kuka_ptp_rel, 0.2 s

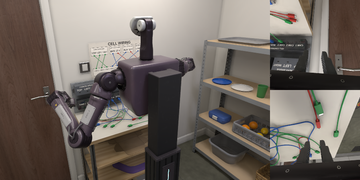R joints 77 61 -102 109 -45 9 48, 426 -133 103, 2 54 -84, -100 4 0, 23. L joints -14 32 34 120 -70 -30 60, 488 368 209, 74 -18 -64, 23 97 0, 31. Torso joints 786. Base. Camera -787 538 792, 82 -45 -36, -49 -87 -2

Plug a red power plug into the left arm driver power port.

R: PTP_REL {A1 -1.17, A2 -0.84, A3 -1.39, A4 -2.36, A5 -0.01, A6 2.23, A7 -6.36}
